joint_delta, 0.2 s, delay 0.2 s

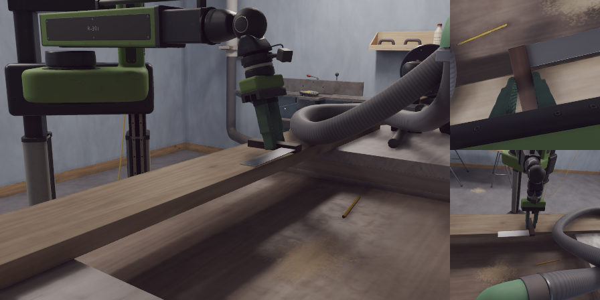R joints -47 96 0 -74 1, 523 497 146, 19 19 -96, 71 -70 0, 28. Torso joints 768. Camera 1450 250 346, -96 14 -22, 15 99 0

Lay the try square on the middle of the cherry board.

R482447496497518472
